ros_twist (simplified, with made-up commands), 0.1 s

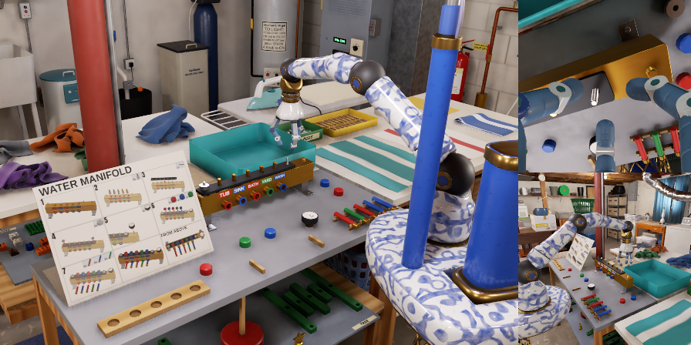R 589 270 184, 0 0 -100, -44 -90 0, 42, tips 0 -29 146, 25 15 146, -25 15 147. Base. Camera -1052 790 856, 88 -23 -41, -24 -97 2

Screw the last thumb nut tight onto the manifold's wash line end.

twist: {linear: {x: 0.036, y: -0.056, z: -0.017}, angular: {x: 0.00, y: 0.00, z: 0.09}}
gripper: {position: 0.042}
thumb: {thumb_x: 0.000, thumb_y: 0.000, thumb_z: 0.000}
index: {index_x: 0.000, index_y: 0.000, index_z: 0.000}
middle: {middle_x: 0.000, middle_y: 0.000, middle_z: 0.000}
cmd_vel: {linear: {x: 0.000, y: 0.000}, angular: {z: 0.00}}
